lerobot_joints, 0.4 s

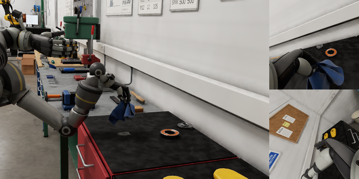R joints 126 24 -56 119 -143 83 -9, 625 58 466, 51 85 14, 84 -45 -31, 81, tips 13 -10 103, 18 89 104, 3 90 105, -11 90 102, -24 88 86. L joints 69 23 18 113 -12 -115 40, 645 459 161, 36 -4 -93, -35 -93 -9, 0, tips 14 -42 100, 19 -50 106, 5 -47 105, -10 -42 102, -23 -44 92. Torso joints 153. Camera 1230 -725 525, -41 89 -22, 90 43 4
{"right_j1.pos": 125.9, "right_j2.pos": 24.3, "right_j3.pos": -55.9, "right_j4.pos": 118.8, "right_j5.pos": -143.2, "right_j6.pos": 83.0, "right_j7.pos": -9.0, "right_grip.pos": 100, "right_thumb_x.pos": 12.5, "right_thumb_y.pos": -10.4, "right_thumb_z.pos": 103.3, "right_index_x.pos": 17.7, "right_index_y.pos": 89.0, "right_index_z.pos": 104.3, "right_middle_x.pos": 3.3, "right_middle_y.pos": 89.6, "right_middle_z.pos": 105.3, "right_ring_x.pos": -10.5, "right_ring_y.pos": 89.9, "right_ring_z.pos": 102.2, "right_little_x.pos": -23.7, "right_little_y.pos": 87.8, "right_little_z.pos": 85.8, "left_j1.pos": 69.2, "left_j2.pos": 22.8, "left_j3.pos": 17.6, "left_j4.pos": 112.6, "left_j5.pos": -11.7, "left_j6.pos": -114.6, "left_j7.pos": 39.8, "left_grip.pos": 0, "left_thumb_x.pos": 14.1, "left_thumb_y.pos": -41.7, "left_thumb_z.pos": 100.4, "left_index_x.pos": 18.8, "left_index_y.pos": -50.5, "left_index_z.pos": 106.0, "left_middle_x.pos": 4.6, "left_middle_y.pos": -47.1, "left_middle_z.pos": 104.8, "left_ring_x.pos": -10.3, "left_ring_y.pos": -42.2, "left_ring_z.pos": 102.5, "left_little_x.pos": -23.0, "left_little_y.pos": -44.0, "left_little_z.pos": 91.6, "t1.pos": 153.3}

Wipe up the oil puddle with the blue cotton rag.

{"right_j1.pos": 125.8, "right_j2.pos": 24.3, "right_j3.pos": -56.0, "right_j4.pos": 118.8, "right_j5.pos": -143.2, "right_j6.pos": 83.0, "right_j7.pos": -9.0, "right_grip.pos": 100, "right_thumb_x.pos": 12.5, "right_thumb_y.pos": -10.3, "right_thumb_z.pos": 103.3, "right_index_x.pos": 17.8, "right_index_y.pos": 89.0, "right_index_z.pos": 104.3, "right_middle_x.pos": 3.3, "right_middle_y.pos": 89.6, "right_middle_z.pos": 105.3, "right_ring_x.pos": -10.6, "right_ring_y.pos": 89.9, "right_ring_z.pos": 102.2, "right_little_x.pos": -23.7, "right_little_y.pos": 87.8, "right_little_z.pos": 85.8, "left_j1.pos": 68.9, "left_j2.pos": 21.0, "left_j3.pos": 20.2, "left_j4.pos": 113.9, "left_j5.pos": -14.4, "left_j6.pos": -115.0, "left_j7.pos": 36.9, "left_grip.pos": 0, "left_thumb_x.pos": 18.8, "left_thumb_y.pos": -70.7, "left_thumb_z.pos": 79.2, "left_index_x.pos": 15.8, "left_index_y.pos": -23.5, "left_index_z.pos": 93.0, "left_middle_x.pos": 4.4, "left_middle_y.pos": -35.9, "left_middle_z.pos": 99.2, "left_ring_x.pos": -10.3, "left_ring_y.pos": -41.9, "left_ring_z.pos": 102.4, "left_little_x.pos": -23.0, "left_little_y.pos": -44.1, "left_little_z.pos": 91.6, "t1.pos": 153.8}
